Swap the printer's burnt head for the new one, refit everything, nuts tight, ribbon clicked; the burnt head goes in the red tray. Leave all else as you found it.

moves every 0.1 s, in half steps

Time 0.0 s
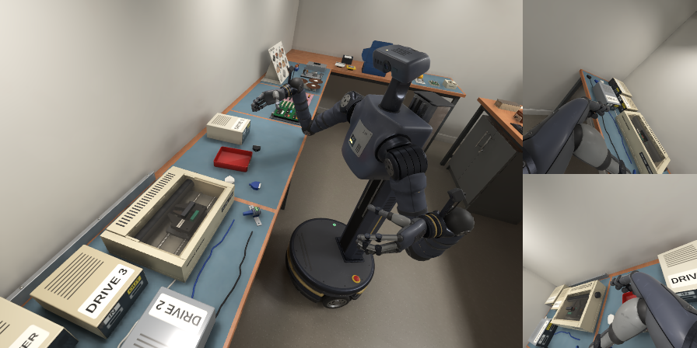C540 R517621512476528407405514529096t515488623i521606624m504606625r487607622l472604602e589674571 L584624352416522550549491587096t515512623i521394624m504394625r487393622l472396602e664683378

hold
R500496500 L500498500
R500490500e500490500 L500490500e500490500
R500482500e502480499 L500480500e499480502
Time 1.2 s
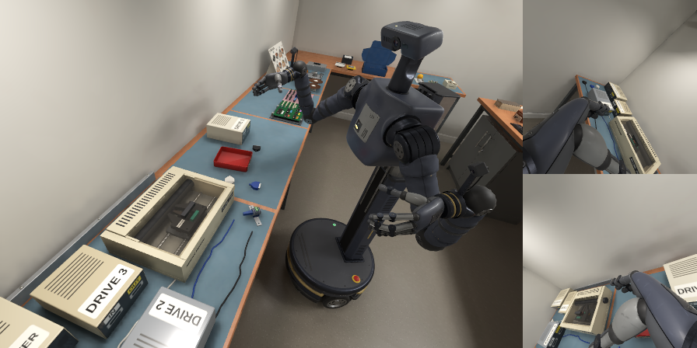C540 R517602512476528407405514529096t515488623i521606624m504606625r487607622l472604602e588655571 L584605352416522550549491587096t515512623i521394624m504394625r487393622l472396602e664664376

R500458500e500458500 L500458500e500460500
R500460500e502460501 L500460500e499460502
R500460500e500460500 L500460500e500460500
R500460500e500462500 L500460500e500460500
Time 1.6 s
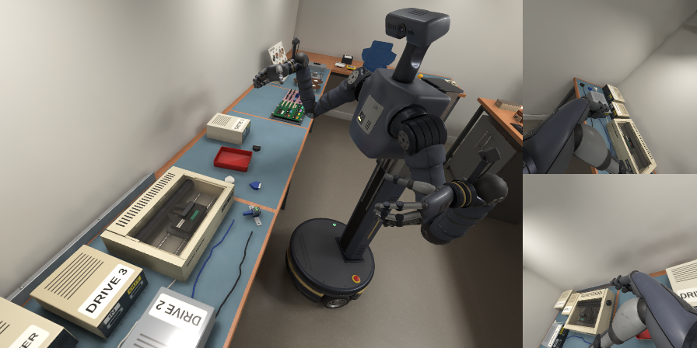C540 R517591512476528407405514529096t515488623i521606624m504606625r487607622l472604602e588646571 L584595352416522550549491587096t515512623i521394624m504394625r487393622l472396602e664655376

R500458500e500460500 L500458500e500460500
R500460500e502460499 L500460500e499460502
R502460501e502460499 L500460500e499460502
R502458501e500460500 L500458500e500460500
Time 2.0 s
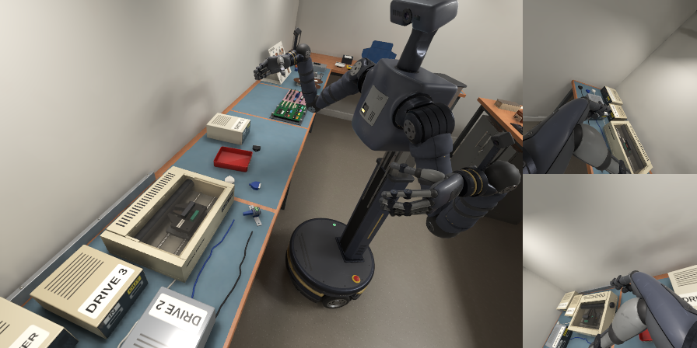C540 R517584512476528407405514529096t515488623i521606624m504606625r487607622l472604602e588637571 L584587352416522550549491587096t515512623i521394624m504394625r487393622l472396602e664646376

R500458500e500458500 L500458500e500458500
R500460500e502458501 L500460500e501460502
R500458500e500458500 L500458500e500458500
R500458500e498458499 L502458501e500458500
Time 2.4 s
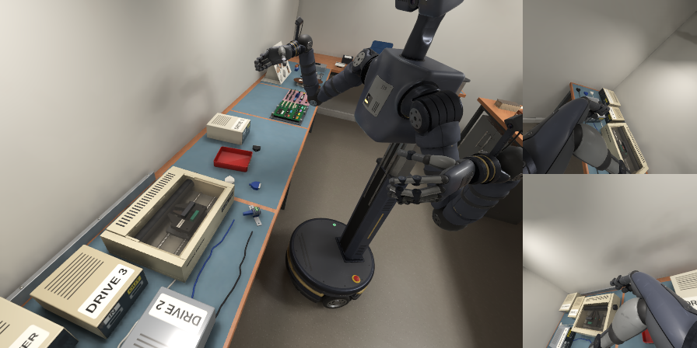C540 R517573512476528407405514529096t515488623i521606624m504606625r487607622l472604602e588628571 L584576352416522550549491587096t515512623i521394624m504394625r487393622l472396602e664637376

R500460500e500460500 L502460501e500460500
R500462500e502462501 L500462500e499462502
R500462500e502462501 L500462500e499460502
R500462500e502462499 L500462500e499462502
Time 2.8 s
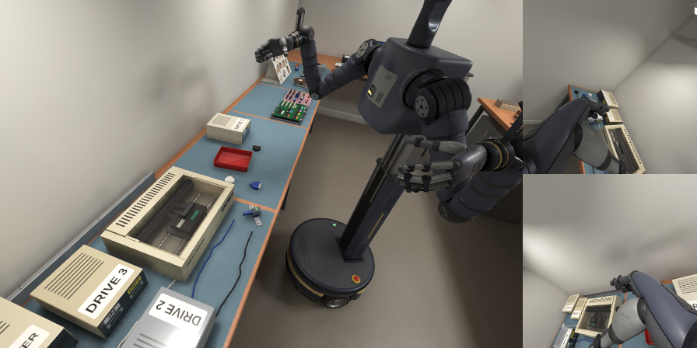C540 R517564512476528407405514529096t515488623i521606624m504606625r487607622l472604602e588619571 L584568352416522550549491587096t515512623i521394624m504394625r487393622l472396602e664628376

R500466500e505466497 L500466500e500464508
R500474500e509472496 L500476500e500470515
R500486500e507482498 L500486500e499482510
hold
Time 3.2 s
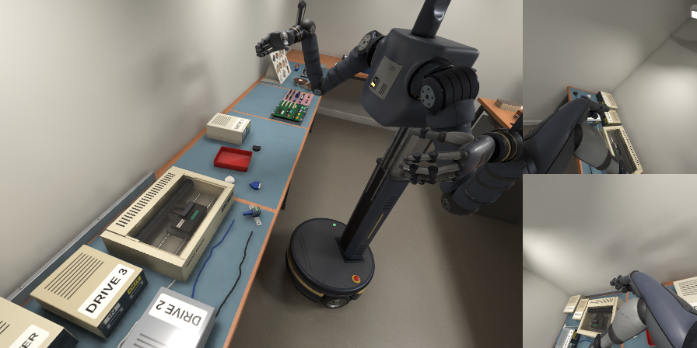C540 R517560513476528407405514529096t515488623i521606624m504606625r487607622l472604602e589613571 L584563352416522550549491587096t515512623i521394624m504394625r487393622l472396602e664622378

R500498500
hold
hold
hold
B500500501
